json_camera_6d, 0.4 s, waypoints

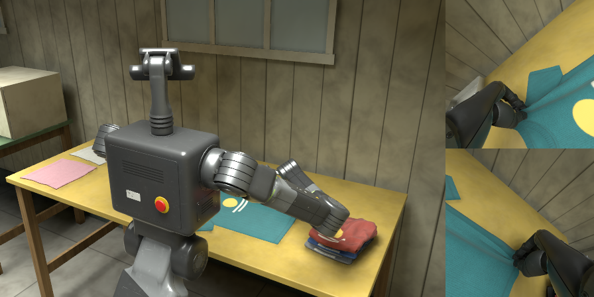R 285 214 1664, 4 91 42, 51 -38 77, 0, tips 14 40 124, 22 50 126, 3 50 125, -13 47 122, -28 49 109. L -36 143 1844, 4 91 42, -51 37 -77, 0, tips 16 -37 125, 22 -51 126, 6 -51 126, -13 -47 121, -28 -49 109. Base. Camera 905, -2 -92 -39
{"right": {"position": [0.285, 0.214, 1.664], "rotation": [-0.857, -0.186, 0.480, 0.514, -0.376, 0.771], "gripper": 0.000, "thumb": [0.014, 0.040, 0.124], "index": [0.022, 0.050, 0.126], "middle": [0.003, 0.050, 0.125], "ring": [-0.013, 0.047, 0.122], "little": [-0.028, 0.049, 0.109]}, "left": {"position": [-0.036, 0.143, 1.844], "rotation": [0.859, 0.185, -0.478, -0.511, 0.374, -0.774], "gripper": 0.000, "thumb": [0.016, -0.037, 0.125], "index": [0.022, -0.051, 0.126], "middle": [0.006, -0.051, 0.126], "ring": [-0.013, -0.047, 0.121], "little": [-0.028, -0.049, 0.109]}, "base": [0.000, 0.000, 0.000]}

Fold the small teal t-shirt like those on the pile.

{"right": {"position": [0.289, 0.175, 1.656], "rotation": [-0.857, -0.185, 0.481, 0.512, -0.407, 0.757], "gripper": 0.000, "thumb": [0.021, 0.081, 0.099], "index": [0.017, 0.024, 0.112], "middle": [0.005, 0.037, 0.118], "ring": [-0.013, 0.047, 0.122], "little": [-0.028, 0.049, 0.109]}, "left": {"position": [-0.032, 0.104, 1.836], "rotation": [0.859, 0.185, -0.477, -0.509, 0.402, -0.761], "gripper": 0.000, "thumb": [0.022, -0.082, 0.098], "index": [0.018, -0.025, 0.112], "middle": [0.005, -0.037, 0.118], "ring": [-0.013, -0.047, 0.121], "little": [-0.028, -0.049, 0.109]}, "base": [0.000, 0.000, 0.000]}
